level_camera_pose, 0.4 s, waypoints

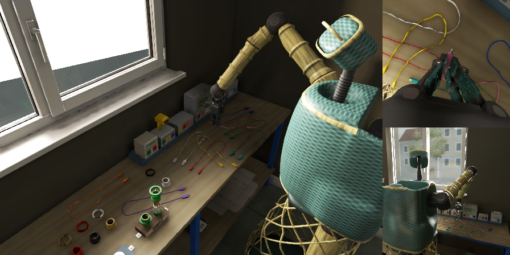R 166 1038 1463, 2 100 0, 47 0 88, 11. Camera 1162, 0 59 81, 100 -1 0
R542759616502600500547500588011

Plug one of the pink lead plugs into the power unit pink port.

R522767621501600500561499579000
